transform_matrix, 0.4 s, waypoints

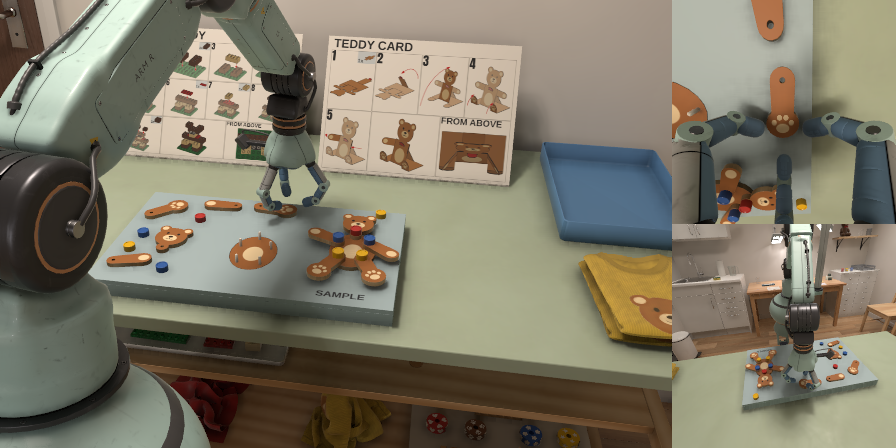R 575 -143 55, 0 1 -100, 78 -62 -1, 46, tips 0 -31 132, 27 15 133, -27 16 133. Base. Camera -500 -330 657, 86 8 -51, 10 -99 1
matrix: 0.623 0.782 0.000 0.575 0.782 -0.623 0.009 -0.143 0.007 -0.005 -1.000 0.055; gripper: 0.046; thumb: 0.000 -0.031 0.132; index: 0.027 0.015 0.133; middle: -0.027 0.016 0.133
base: 0.000 0.000 0.000

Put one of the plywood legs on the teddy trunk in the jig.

matrix: 0.630 0.776 -0.007 0.575 0.776 -0.630 0.013 -0.135 0.005 -0.014 -1.000 0.044; thumb: 0.000 -0.031 0.133
